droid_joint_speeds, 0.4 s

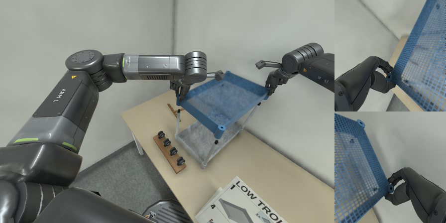R joints 102 27 -105 52 -105 62 -149, 701 -289 369, -1 -20 -98, 100 -8 1, 17, tips 15 29 124, 24 62 126, 5 60 125, -10 43 56, -22 42 51. L joints 99 26 -92 99 60 -102 91, 516 118 367, -4 14 -99, -91 -42 -3, 17, tips 16 -30 124, 25 -60 126, 6 -62 125, -10 -43 56, -22 -42 51. Torso joints 348. Base. Head 19 45. Camera 77 25 722, 66 23 -71, 33 -94 -1

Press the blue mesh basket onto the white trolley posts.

[-0.07, -0.03, 0.00, -0.08, 0.00, -0.07, -0.04, 0.98, 0.000, 0.000, 0.000, 0.000, 0.000, 0.000, 0.000, 0.000, 0.000, 0.000, 0.000, 0.000, 0.000, 0.000, 0.000, -0.07, -0.02, -0.03, 0.01, -0.06, 0.02, 0.08, 0.98, 0.000, 0.000, 0.000, 0.000, 0.000, 0.000, 0.000, 0.000, 0.000, 0.000, 0.000, 0.000, 0.000, 0.000, 0.000, 0.000, 0.000, 0.000, 0.000, 0.00, 0.00]
